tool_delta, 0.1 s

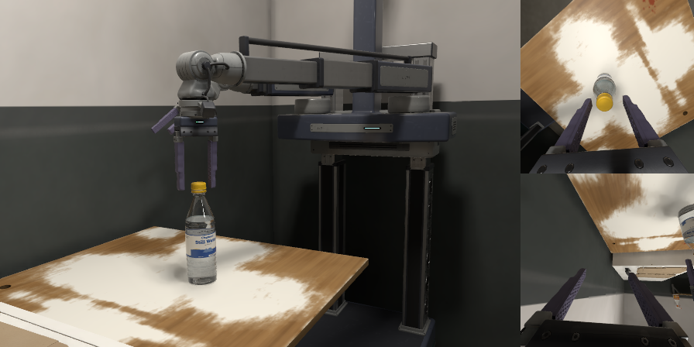R -267 51 1228, -61 57 -55, 67 0 -75, 80. L -136 152 917, -2 100 -2, -86 -3 -50, 58. Camera 1129, 0 14 99, 100 2 0

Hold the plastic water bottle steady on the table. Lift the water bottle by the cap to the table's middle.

R500500500500500500500 L501500499489500492500
